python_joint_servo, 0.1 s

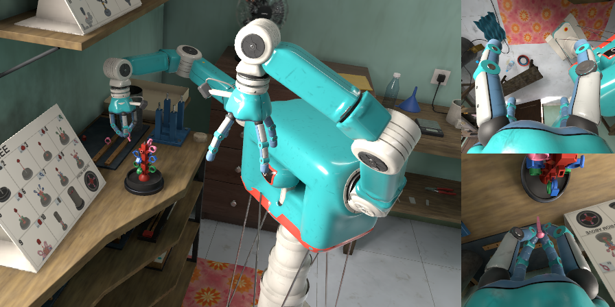R joints 78 95 -67 96 115 -91 32, 424 -453 972, -3 18 -98, 98 -19 -7, 2, tips 0 -7 123, 9 0 123, 0 9 124, -6 0 124. L joints 140 56 -92 70 -47 115 -41, 413 204 1260, 0 0 -100, 0 -100 0, 126, tips 0 73 123, 73 0 123, 0 -73 123, -73 0 123. Torso joints 352. Base. Camera 864 817 1679, -49 -72 -49, -85 51 10
right.servo_j([1.370, 1.663, -1.163, 1.684, 2.002, -1.588, 0.558])
right.gripper.move(0.002)
right.move_thumb(0.000, -0.007, 0.123)
right.move_index(0.009, 0.000, 0.123)
right.move_middle(0.000, 0.009, 0.124)
right.move_ring(-0.006, 0.000, 0.124)
left.servo_j([2.450, 0.985, -1.598, 1.224, -0.820, 2.011, -0.719])
left.gripper.move(0.126)
left.move_thumb(0.000, 0.073, 0.123)
left.move_index(0.073, 0.000, 0.123)
left.move_middle(0.000, -0.073, 0.123)
left.move_ring(-0.073, 0.000, 0.123)
torso.move(0.352)
base.move(0.000, 0.000, 0.000)

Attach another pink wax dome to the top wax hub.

right.servo_j([1.387, 1.600, -1.146, 1.636, 2.127, -1.652, 0.668])
right.gripper.move(0.000)
right.move_thumb(0.000, 0.000, 0.120)
right.move_index(0.001, 0.000, 0.119)
right.move_middle(0.000, -0.001, 0.118)
right.move_ring(0.003, 0.000, 0.119)
